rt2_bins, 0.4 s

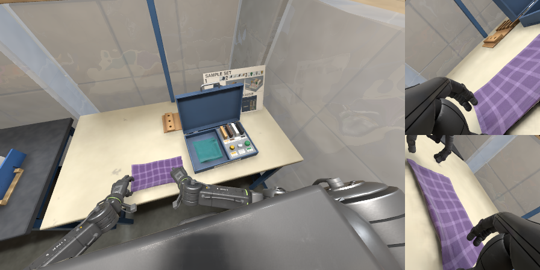R 358 46 868, 25 -1 -97, 86 46 21, 42, tips 13 12 104, 20 66 105, 5 67 105, -8 34 55, -18 33 48. L 369 269 874, 24 -2 -97, -97 5 -24, 42, tips 13 -12 104, 20 -67 105, 5 -67 105, -8 -34 54, -18 -33 49. Base. Head -15 55. Camera 121 -17 1542, 56 -15 -82, -25 -97 0

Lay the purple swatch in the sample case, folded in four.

0 145 134 148 125 136 160 122 128 128 128 128 128 128 128 128 128 128 128 128 128 128 128 127 120 142 134 135 76 120 128 128 128 128 128 128 128 128 128 128 129 129 128 128 129 128 128 128 128 128
